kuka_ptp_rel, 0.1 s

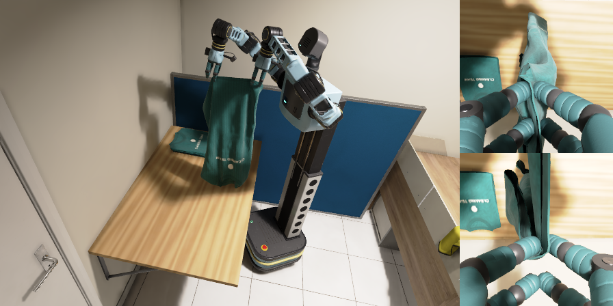R joints 129 16 -99 61 112 -108 -15, 519 -121 715, 15 -8 -99, 50 87 0, 1, tips 18 -4 129, 19 13 132, -19 8 130, -19 -4 127. L joints 131 19 -79 95 -55 101 145, 334 -14 717, 15 -8 -99, 50 87 0, 0, tips 19 4 132, 19 -11 132, -19 -7 132, -19 9 131. Torso joints 937. Base. Camera 890 1082 1259, -30 -72 -62, -94 33 8

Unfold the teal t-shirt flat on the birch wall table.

R: PTP_REL {A1 0.20, A2 1.08, A3 0.07, A4 1.20, A5 0.08, A6 0.08, A7 0.20}
R: GRIP(0.0)
L: PTP_REL {A1 0.26, A2 -0.84, A3 0.00, A4 -0.45, A5 0.08, A6 -0.03, A7 0.35}
SET_base({forward 0.5, left 0.9, turn_left -0.01})
